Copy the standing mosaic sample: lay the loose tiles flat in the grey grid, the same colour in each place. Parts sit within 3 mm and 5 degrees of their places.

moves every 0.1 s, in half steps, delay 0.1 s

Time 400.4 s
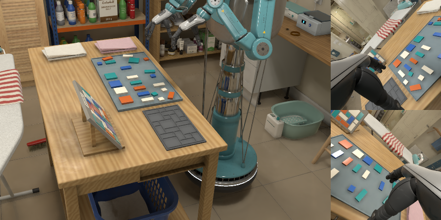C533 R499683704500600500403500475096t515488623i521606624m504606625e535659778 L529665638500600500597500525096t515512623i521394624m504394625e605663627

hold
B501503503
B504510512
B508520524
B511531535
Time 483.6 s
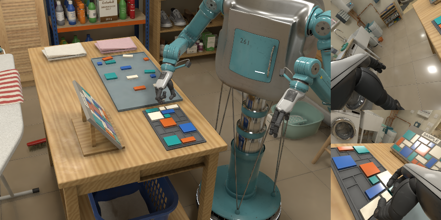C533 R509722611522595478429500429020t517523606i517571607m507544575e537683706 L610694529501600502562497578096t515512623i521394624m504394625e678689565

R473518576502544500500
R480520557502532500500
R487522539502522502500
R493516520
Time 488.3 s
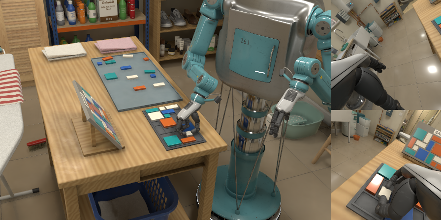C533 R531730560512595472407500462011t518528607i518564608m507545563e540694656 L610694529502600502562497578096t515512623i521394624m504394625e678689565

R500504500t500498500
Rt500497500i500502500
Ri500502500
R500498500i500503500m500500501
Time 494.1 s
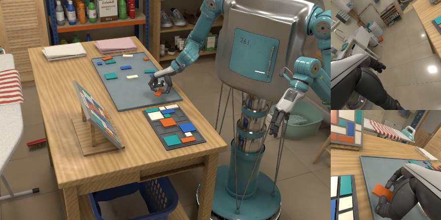C533 R502721625489595472406499534010t517528607i518564608m507544563e544688701 L610694529502600502562497578096t515512623i521394624m504394625e678689565

R550506440500446500500e472492501
R550508440498446500500e469492498
R550510442498450498500e472494493
R546514449500454498500
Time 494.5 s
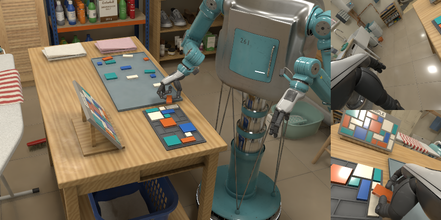C533 R513722613500595470400499496011t517528607i518564608m507545563e539686701 L610694529502600502562497578096t515512623i521394624m504394625e678689565

R537516457500460498500
R526518467500470498500
R518520478500482500500
R510514490498490500500
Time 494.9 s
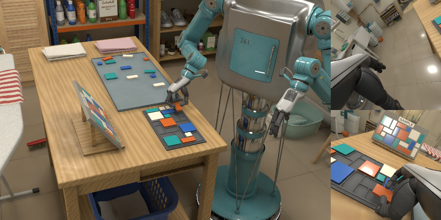C533 R522725603510595471405500468011t517528607i518564608m507545563e535686699 L610694529502600502562497578096t515512623i521394624m504394625e678689565

R503504495
hold
hold
hold
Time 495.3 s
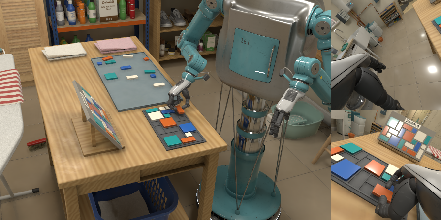C533 R523727602511595471407500463011t517528607i518564608m507545563e535686698 L610694529502600502562497578096t515512623i521394624m504394625e678689565

R498504502498500498500
R498506502497498496500
R498508502
R500508500t500505498i501495498
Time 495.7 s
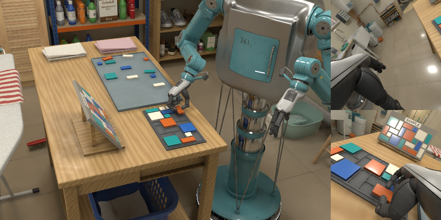C533 R523728602513595470407501463011t517528607i518564608m507545563e535686699 L610694529502600502562497578096t515512623i521394624m504394625e678689565

R500508500t500502499i500498499
R500506500t500499500i500501500
R500504500t500498500
Rt500497500i500502500
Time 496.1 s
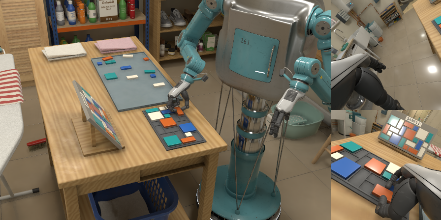C533 R523729602513595470407501463011t517528607i518564608m507545563e535686699 L610694529502600502562497578096t515512623i521394624m504394625e678689565

Ri500503500m500500502
R500498500m500499506
R500488500t500501500
R498478502498502500500t499498500i499503500m500500506
